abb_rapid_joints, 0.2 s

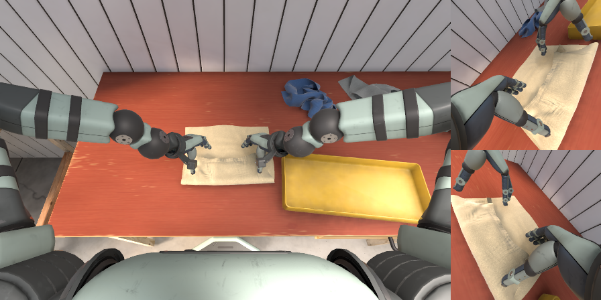R joints 108 38 46 125 25 23 -35, 408 -81 918, -21 20 -96, 91 39 -12, 81, tips 12 -10 103, 18 89 104, 3 90 106, -10 90 102. L joints 107 38 48 126 26 25 -35, 404 75 918, -20 -20 -96, -91 40 11, 81, tips 12 10 103, 18 -89 104, 3 -90 105, -11 -90 102. Torso joints 800. Base. Head 0 62. Camera 119 0 1514, 47 0 -88, 0 -100 0
T_ROB_R: MoveAbsJ [108.1,37.8,45.5,125.0,24.8,23.1,-35.5], vmax, fine, tool0;
T_ROB_R: g_MoveTo 80.6;
T_ROB_R: Set_thumb [12.4,-10.1,103.3];
T_ROB_R: Set_index [18.2,88.9,104.2];
T_ROB_R: Set_middle [3.2,89.8,105.5];
T_ROB_R: Set_ring [-10.4,89.6,102.4];
T_ROB_L: MoveAbsJ [106.7,37.7,47.5,125.7,26.2,24.5,-35.4], vmax, fine, tool0;
T_ROB_L: g_MoveTo 80.6;
T_ROB_L: Set_thumb [12.4,10.2,103.3];
T_ROB_L: Set_index [17.9,-88.5,104.4];
T_ROB_L: Set_middle [3.4,-89.5,105.4];
T_ROB_L: Set_ring [-10.6,-90.4,102.4];
Set_torso [799.6];
Set_base [0.0,0.0,0.0];
Set_head [0.1,62.0];

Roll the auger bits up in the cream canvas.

T_ROB_R: MoveAbsJ [105.7,35.2,46.0,130.3,27.3,38.2,-26.3], vmax, fine, tool0;
T_ROB_R: Set_thumb [12.2,-10.6,103.5];
T_ROB_R: Set_index [18.1,89.5,104.7];
T_ROB_R: Set_middle [3.2,90.1,105.5];
T_ROB_R: Set_ring [-10.4,89.8,102.4];
T_ROB_L: MoveAbsJ [104.8,33.9,47.5,130.7,29.0,39.7,-24.8], vmax, fine, tool0;
T_ROB_L: Set_thumb [12.5,10.5,103.6];
T_ROB_L: Set_index [17.9,-89.0,104.5];
T_ROB_L: Set_middle [3.4,-89.3,105.3];
T_ROB_L: Set_ring [-10.5,-90.4,102.5];
Set_base [0.3,0.0,0.0];
Set_head [0.2,61.9];
